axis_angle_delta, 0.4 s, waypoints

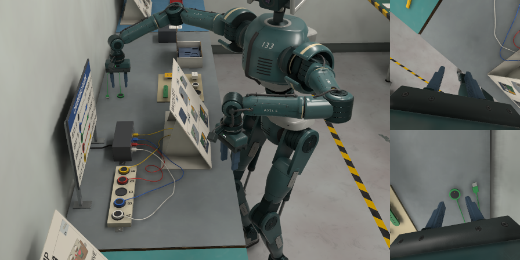R 451 -575 915, 1 0 -100, 88 -47 0, 48. L 461 313 1046, 1 0 -100, -1 -100 0, 48. Base. Camera 1178 1249 1951, -44 -70 -56, -85 53 0

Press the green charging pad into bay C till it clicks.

right position: 0.1 0.0 -5.5; rotation: 0.12 -0.99 0.01 0.7
left position: 0.0 0.0 0.0; rotation: -0.05 0.82 -0.57 0.1
